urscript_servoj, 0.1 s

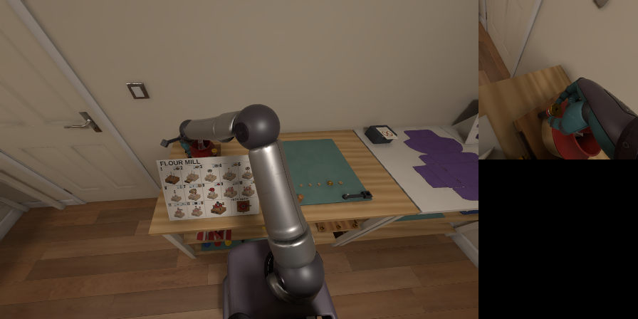R joints -21 45 20 77 -33 26 26, 603 371 160, -1 0 -100, 86 51 -1, 16, tips 16 26 125, 14 69 125, 6 45 69, -10 42 62, -22 41 56. Torso joints 726. Base. Camera 20 150 758, 65 -5 -76, -8 -100 0
servoj([-0.3635, 0.7848, 0.3523, 1.3444, -0.5821, 0.4494, 0.4545])
rq_move(212)
set_thumb([0.016, 0.026, 0.125])
set_index([0.014, 0.069, 0.125])
set_middle([0.006, 0.045, 0.069])
set_ring([-0.010, 0.042, 0.062])
set_little([-0.022, 0.041, 0.056])
set_torso([0.726])
set_base([0.000, 0.000, 0.0000])

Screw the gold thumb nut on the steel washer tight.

rq_move(213)
set_thumb([0.004, 0.028, 0.125])
set_index([0.026, 0.068, 0.125])
set_middle([0.006, 0.045, 0.068])
set_ring([-0.010, 0.042, 0.061])
set_little([-0.021, 0.041, 0.055])
set_base([0.000, 0.000, -0.0002])
